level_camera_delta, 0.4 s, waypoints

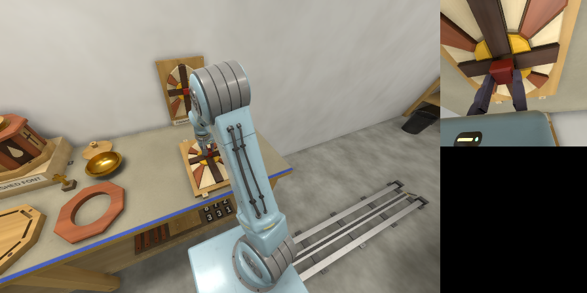R -77 540 514, 0 100 0, -93 0 -38, 34. Base. Head -22 45. Camera 1457, 0 71 71, 100 0 0

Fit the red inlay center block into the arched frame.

R498512500500499500466 B500500500
